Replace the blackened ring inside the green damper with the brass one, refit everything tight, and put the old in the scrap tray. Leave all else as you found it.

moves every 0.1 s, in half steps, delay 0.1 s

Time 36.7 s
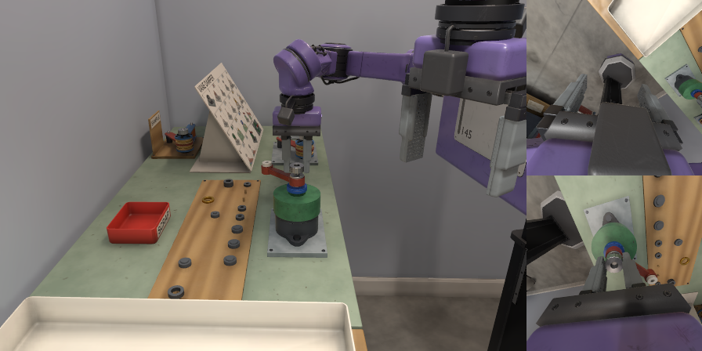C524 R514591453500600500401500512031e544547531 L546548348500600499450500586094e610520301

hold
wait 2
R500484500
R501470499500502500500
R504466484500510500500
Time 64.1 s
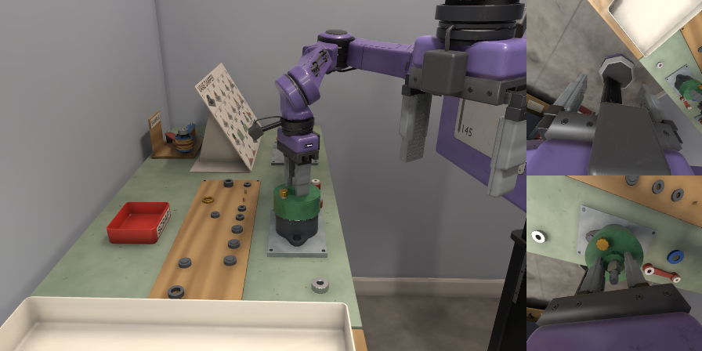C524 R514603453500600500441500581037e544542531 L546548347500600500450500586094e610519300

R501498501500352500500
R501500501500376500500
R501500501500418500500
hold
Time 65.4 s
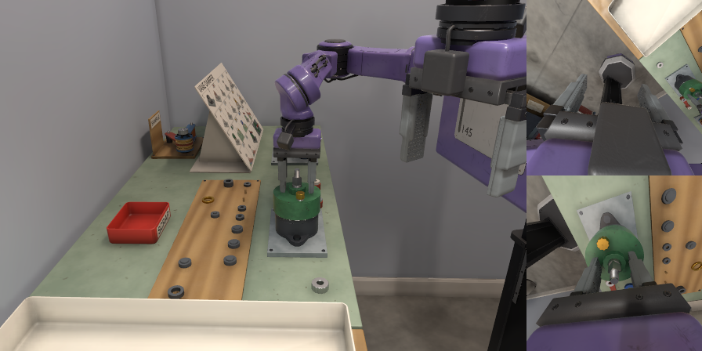C524 R514603453500600500401500515050e544546532 L546548348500600499450500586094e610519300

R500482500
R500468500500506500500e500492500
R500468500500530500500
R501478499500560500500
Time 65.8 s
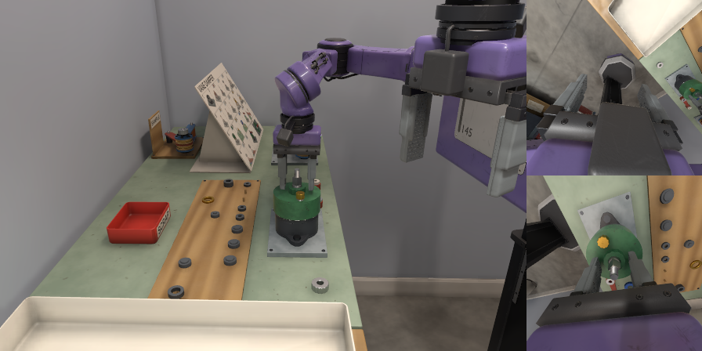C524 R514600453500600500402500518050e544545532 L546548348500600499450500586094e610519300

R500490500500600500500
R500496500500632500500e503468500
R500498500500652500500
R500500500500662500500e503466497
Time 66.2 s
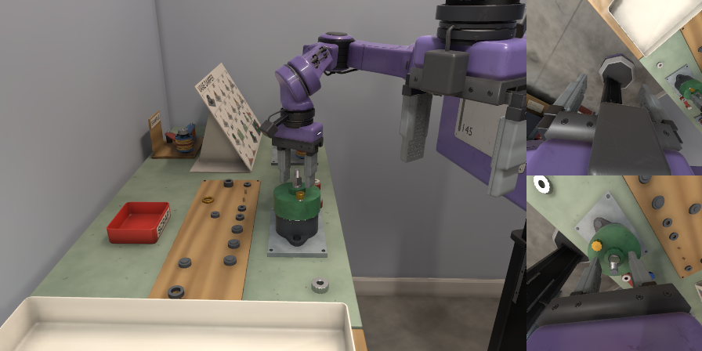C524 R514599453500600500421500562050e545542532 L546548347500600499450500586094e610519300

R500500500500666500500
R500500500500666500500e503466494
R500498500500666500500
R500498500500666500500e504464493
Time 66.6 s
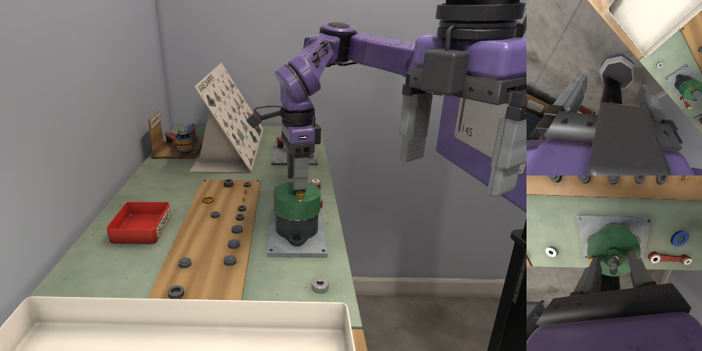C524 R514599453500600500507500600050e545535531 L546548348500600499450500586094e610519300

R500498500500666500500
R500500500500666500500e504462490
R500500500500668500500
R500500500500668500500e505460489
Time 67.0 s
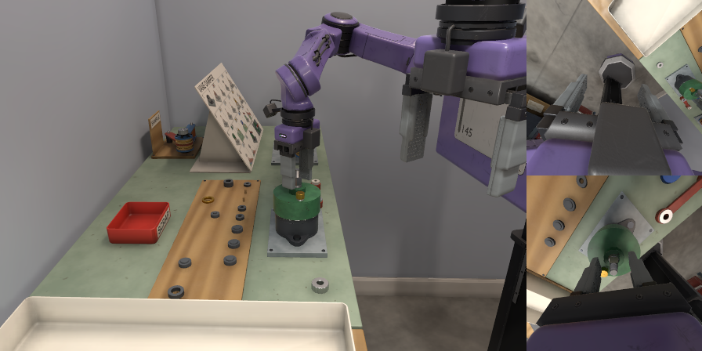C524 R514599453500600500574500568050e546530530 L546548348500600499450500586094e610519300

R500500500500668500500
R500500500500666500500e508458486
R500498500500666500500
R500498500500666500500e509454481
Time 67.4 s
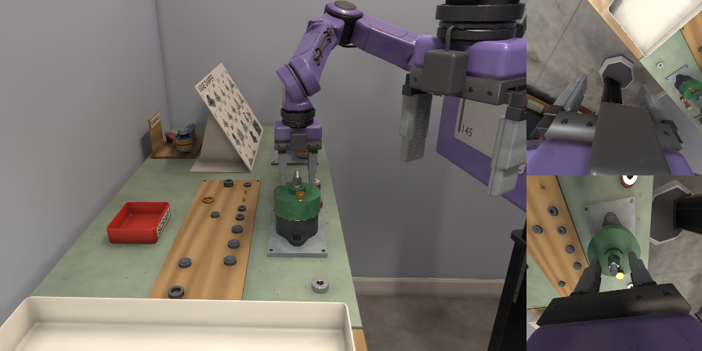C524 R514599453500600500597500476050e547522527 L546548348500600499450500586094e610519300

R500498500499666499500
R500500500499666499500e512450476
R500500500500666500500e512448473
R500500500500666500500
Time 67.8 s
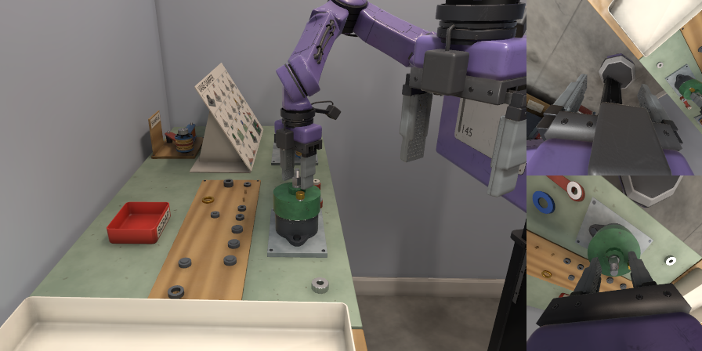C524 R514599453500600500554500416050e548516525 L546548348500600499450500586094e610519300

R500500500500666500500e517444464
R500500500500666500500
R501500501500666500500e523442456
R499498501500664500500
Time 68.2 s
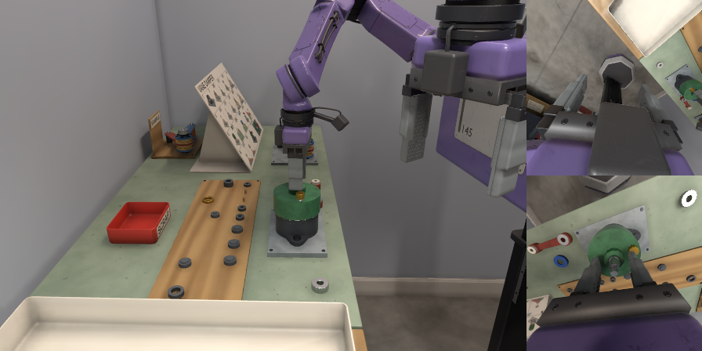C524 R514599453500600500460500408050e551505518 L546548348500600499450500586094e610519300

R499498501500648500500e523450456
R499502501500624500500
R500516500500582500500
R500530500500546500500
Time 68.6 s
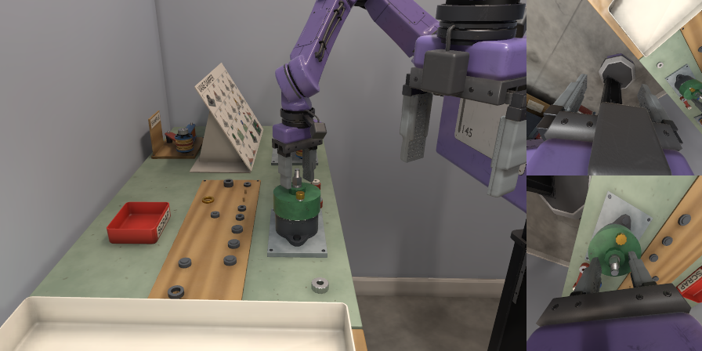C524 R514599453500600500410500457050e554498511 L546548347500600499450500586094e610519300

R500532500
hold
hold
hold
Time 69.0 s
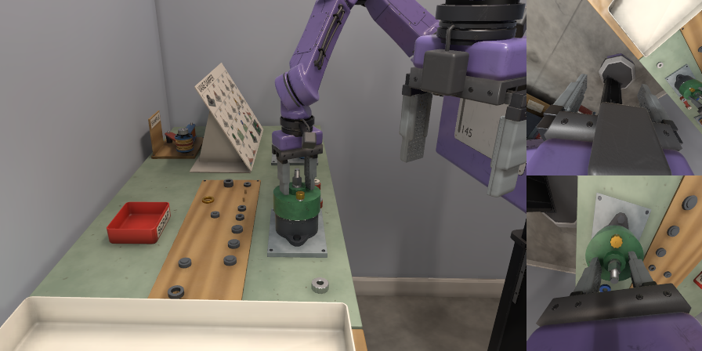C524 R514603453500600500407500464050e553499508 L546548348500600499450500586094e610519300

hold
R503500500500498500478
hold
hold
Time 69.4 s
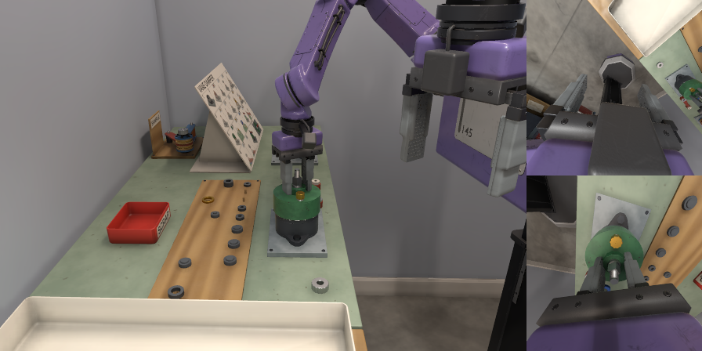C524 R514603453500600500407500464036e553498508 L546548347500600500450500586094e610519300

R501500501500500500500
R501500501500496500500
R501500501500472500500e492514517
R501500501500440500500
R501500501500398500500e481540543
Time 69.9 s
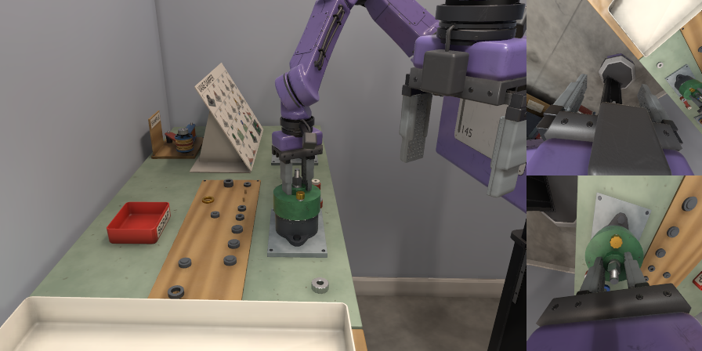C524 R514603453500600500409500458037e552500510 L546548347500600500450500586094e610519300

R501500501500368500500
R501500501499348499500e479558554
R501500501499340499500e480562553
R501500501499336499500
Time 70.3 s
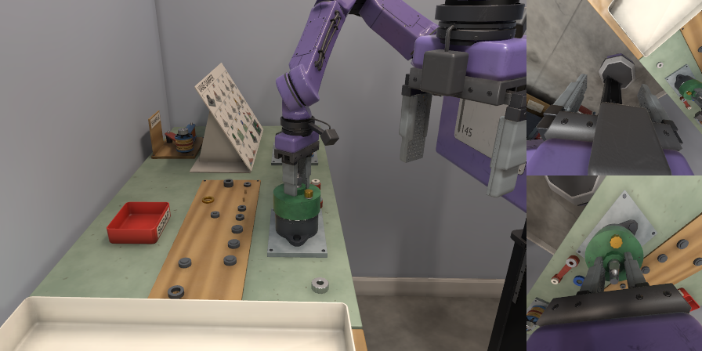C524 R514603453499600500454500411037e550507517 L546548347500600500450500586094e610519300

R501500501499334499500e484562543
R501500501500334500500
R501500501500334500500e487558534
R501500501500336500500
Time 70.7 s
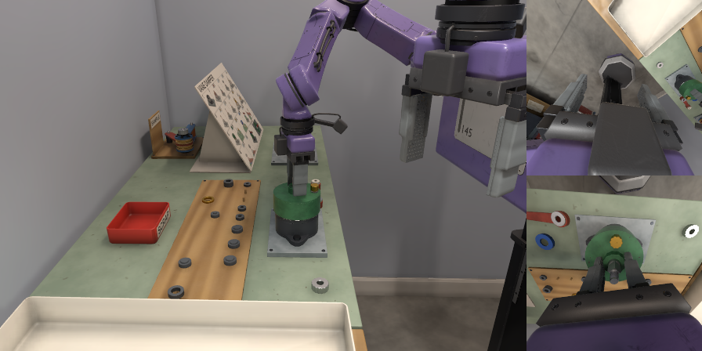C524 R514603453500600500539500408037e548516523 L546548347500600500450500586094e610519300

R501500501500336500500e488556527
R501500501500334500500
R501500501500334500500e492552520
R501500501500334500500
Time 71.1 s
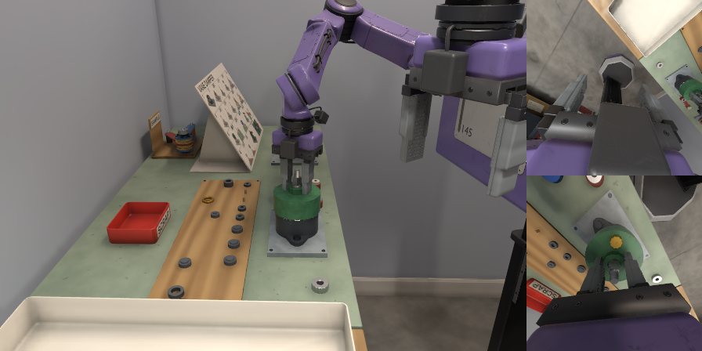C524 R514603453500600500592500460037e546522526 L546548347500600500450500586094e610519300

R501500501500334500500e493546513
R501500501500334500500
R501500501500334500500e495544511
R501500501500334500500
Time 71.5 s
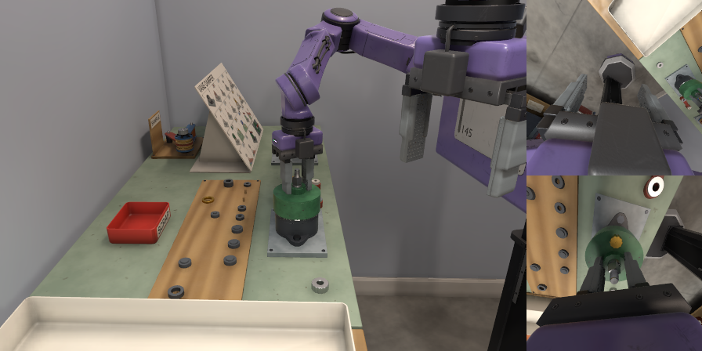C524 R514603453500600500589500545037e545528529 L546548347500600500450500586094e610519300

R501500501500334500500e496542510
R501500501500334500500
R501500501500334500500e497540509
R501500501500336500500
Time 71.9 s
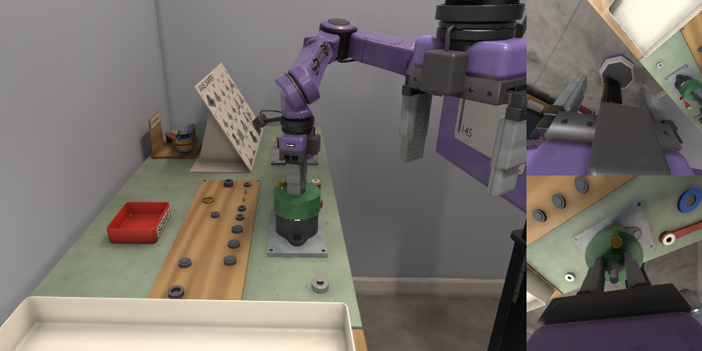C524 R514603453500600500523500597037e545535530 L546548347500600500450500586094e610519300

R501500501500334500500
R501500501500334500500e499534504
R501500501500338500500
R501500501500354500500e497536500
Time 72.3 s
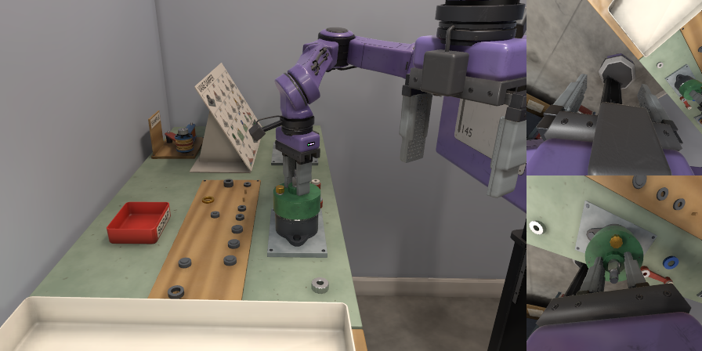C524 R514603453500600500440500580037e545540531 L546548347500600500450500586094e610519300

R501500501500378500500
R501500501500418500500
R501500501500454500500
hold
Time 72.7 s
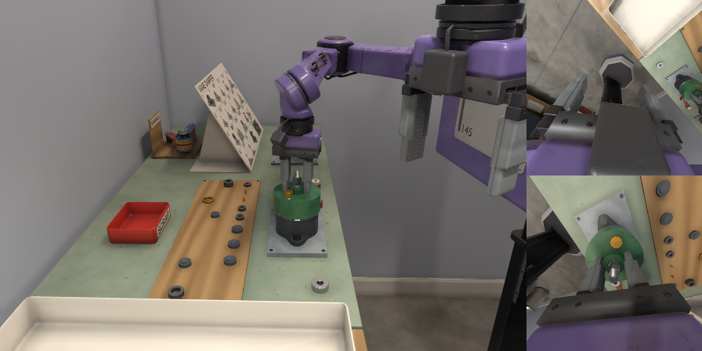C524 R514603453500600500402500520037e544545531 L546548347500600499450500586094e610519300

hold
hold
hold
R501500501500502500513
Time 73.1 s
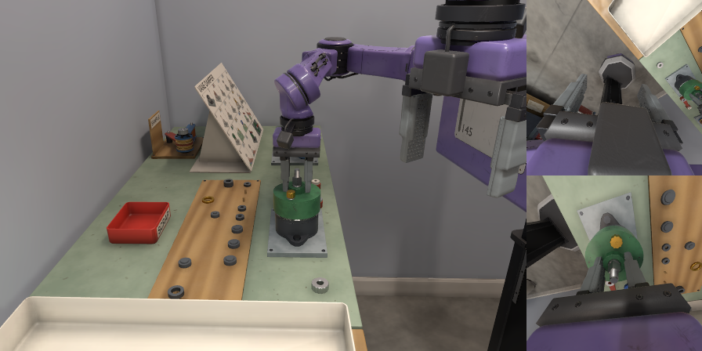C524 R514603453500600500401500515037e544545532 L546548347500600500450500586094e610519300

hold
hold
hold
R500496500
R500482500
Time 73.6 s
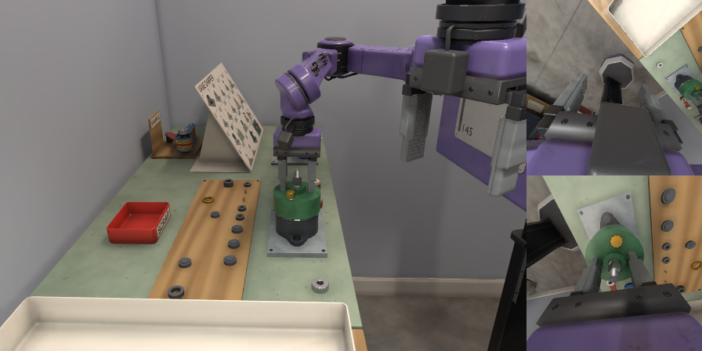C524 R514603453500600500401500515050e544545532 L546548348500600499450500586094e610519300

R500468500500504500500
R500468500500530500500
R501478499500564500500e501476499
R500490500500606500500e503474500
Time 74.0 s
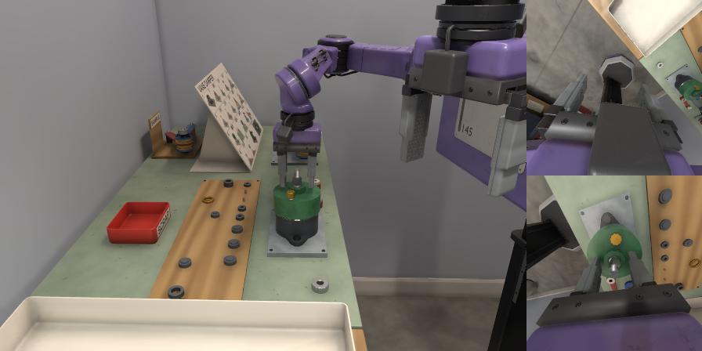C524 R514599453500600500402500518050e545543532 L546548348500600499450500586094e610519300

R500496500500636500500e501474496
R500500500500656500500
R500500500500666500500
R500500500500670500500e504460496
